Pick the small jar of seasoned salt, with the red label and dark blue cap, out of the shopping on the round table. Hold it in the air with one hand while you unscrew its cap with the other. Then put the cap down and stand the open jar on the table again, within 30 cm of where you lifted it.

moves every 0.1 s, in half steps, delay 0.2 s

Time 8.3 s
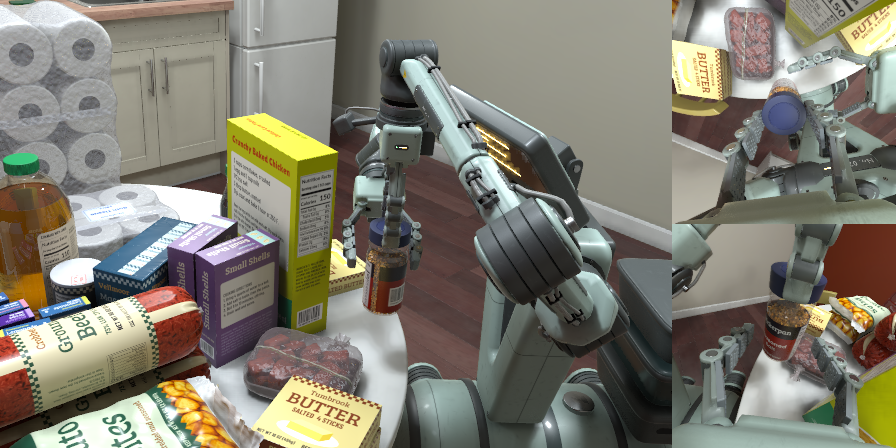C527 R531635475503536407400501497086e548594611 L532615468500600500520500598060e557581392

R501500486 L500498500500552500500
hold
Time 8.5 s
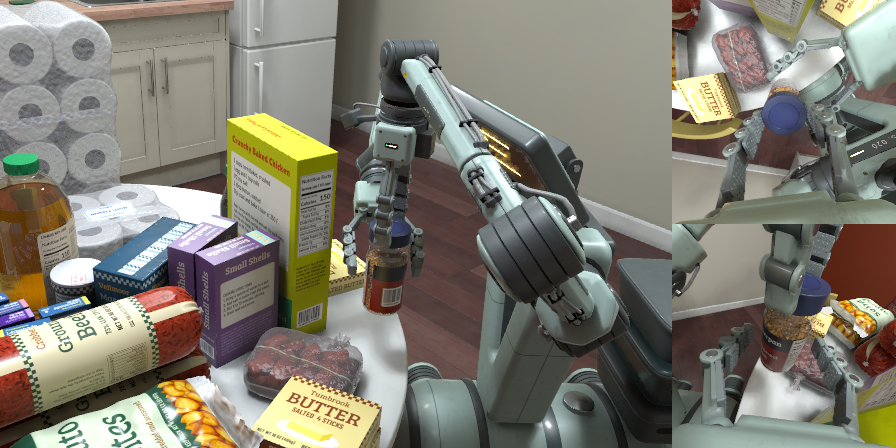C527 R532635470503536407400501497086e546593608 L532615468500600500550500586060e557582392

hold
R500500500500500500465
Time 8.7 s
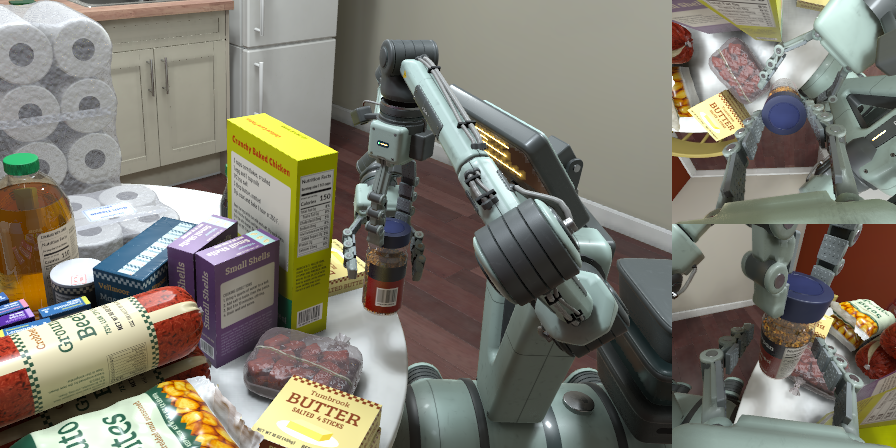C527 R532635469503536407400501497086e545593608 L532615468500600500563500578060e556582392

hold
hold
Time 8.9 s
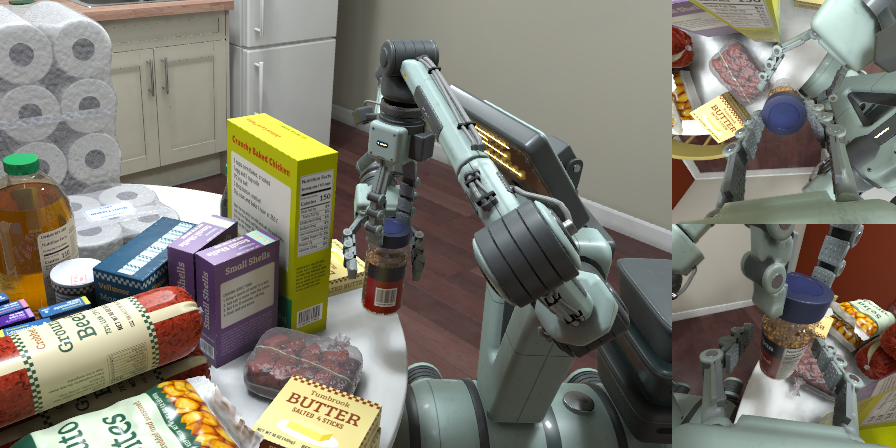C527 R532635469503536407400500497086e545593608 L532615468500600500563500578060e556582392

hold
hold
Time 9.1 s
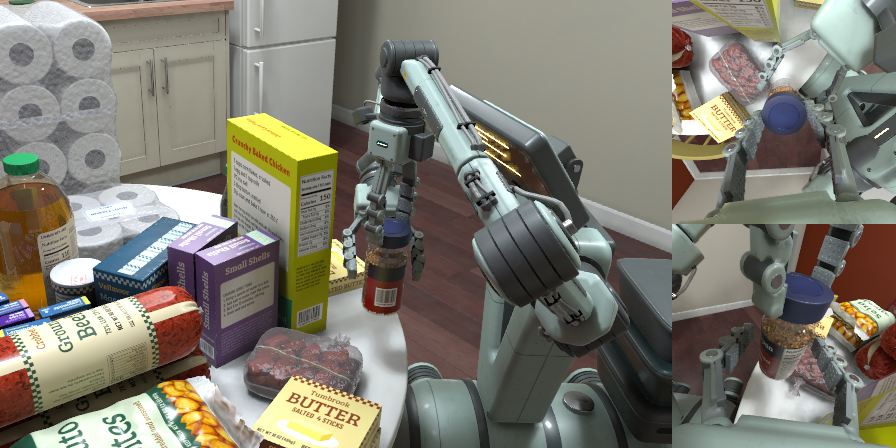C527 R532635469503536407400501497084e545593608 L532615468500600500563500578060e556582392

hold
hold
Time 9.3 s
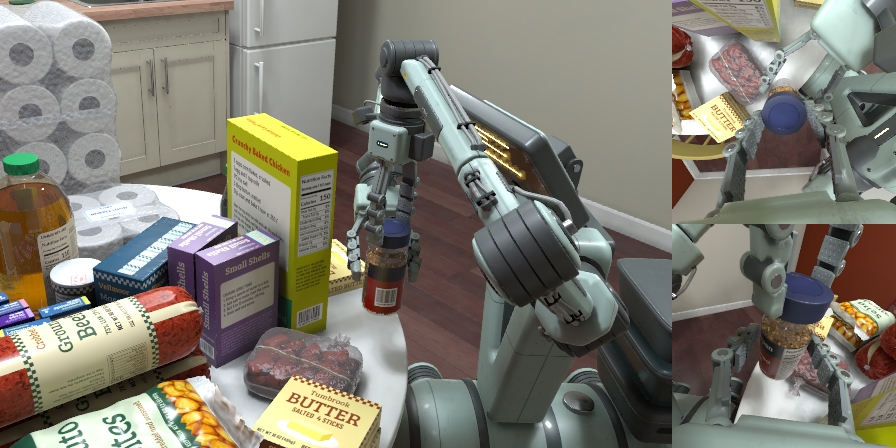C527 R532635469503536407400501497061e545593608 L532615468500600500563500578060e556582392

hold
hold
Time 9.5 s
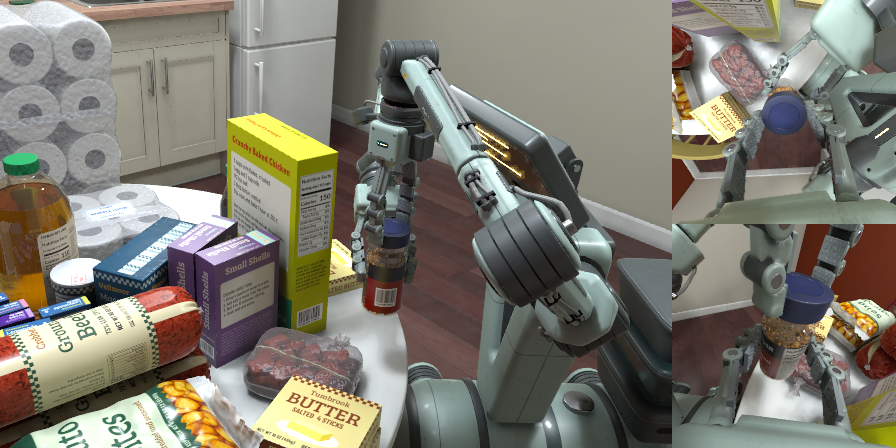C527 R532635469503536407400501497060e545593608 L532615468500600500563500578060e556582392

hold
L501496502500478500500
L501496502500452500500
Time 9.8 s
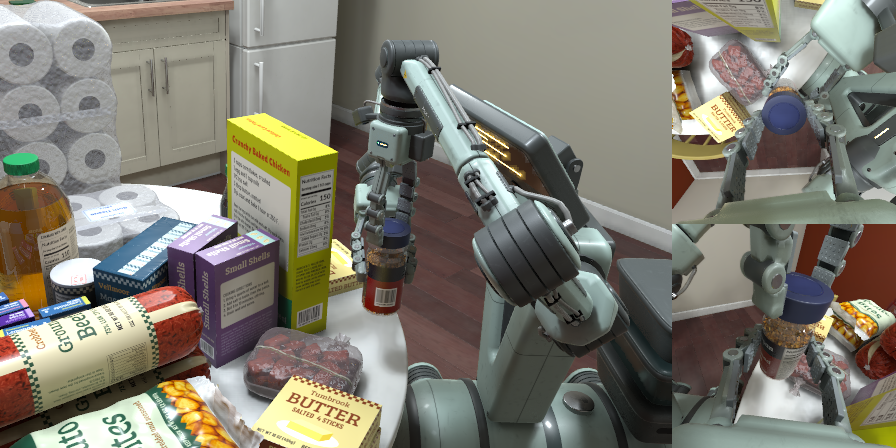C527 R532635469503536407400501497059e545593608 L532615468500600500563500578060e556582392

R500500500 L500496500502424499500
L500496500502404499500
